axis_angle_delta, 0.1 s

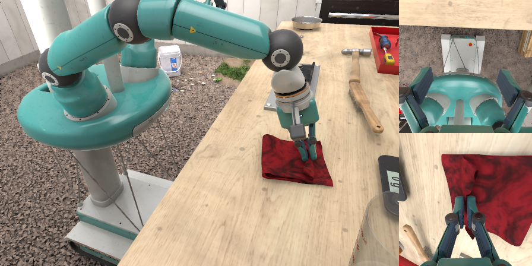R 721 -206 890, 34 7 -94, -92 -19 -34, 4. L 439 -17 1078, 0 0 -100, 0 -100 0, 96. Camera 706 -722 1281, -34 74 -57, 92 39 -5

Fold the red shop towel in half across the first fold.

right position: 0.0 0.1 0.2; gripper: 1.8
left position: 0.0 0.0 0.0
